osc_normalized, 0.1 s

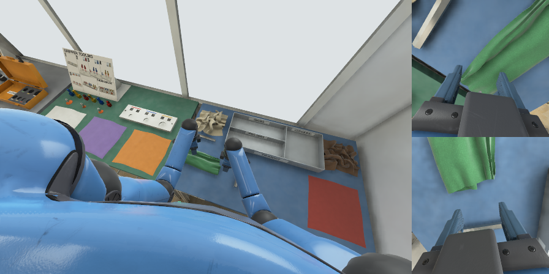R 434 -2 62, 0 0 -100, 100 -3 0, 66. L 475 214 66, 0 -1 -100, -88 -48 0, 65. Base. Camera 94 19 896, 49 15 -86, 29 -96 0

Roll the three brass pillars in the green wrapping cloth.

[-0.020, -0.017, 0.000, 0.000, 0.000, 0.000, -0.40, -0.020, -0.028, -0.001, -0.001, -0.009, 0.102, -0.47, 0.000, 0.000, 0.000]
